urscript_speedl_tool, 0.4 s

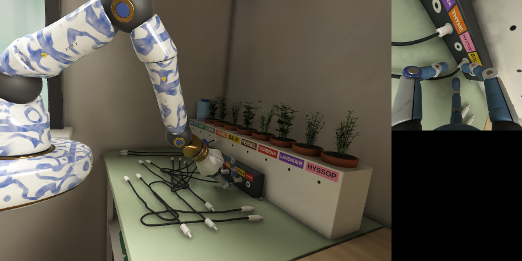R 134 277 711, 68 62 39, 69 -38 -61, 30, tips 0 -28 143, 17 10 146, -19 10 143. Base. Camera 321, 1 17 99, 100 -8 0

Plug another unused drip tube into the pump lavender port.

speedl(in_tool([0.000, 0.000, 0.000, 0.00, 0.00, 0.00]), a=5)
rq_move(204)
set_thumb([0.000, 0.011, 0.004])
set_index([0.000, 0.000, 0.000])
set_middle([0.006, -0.002, 0.003])
set_base([0.000, 0.000, 0.000])
